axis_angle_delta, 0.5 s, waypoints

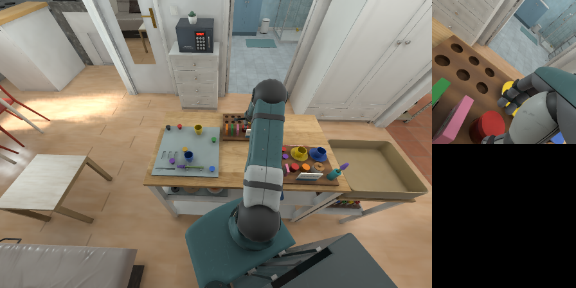R 612 -336 874, 4 0 -100, 83 -56 3, 45, tips 15 16 125, 21 77 126, 4 77 125. Base. Head -24 53. Camera 8 142 1644, 55 -24 -80, -40 -91 0

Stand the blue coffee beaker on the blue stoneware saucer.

position: -1.7 10.0 3.3; rotation: 0.01 0.05 1.00 7.7; gripper: 6.0; thumb: 0.0 -0.7 0.0; index: 0.0 0.7 0.0; middle: 0.0 0.8 0.0
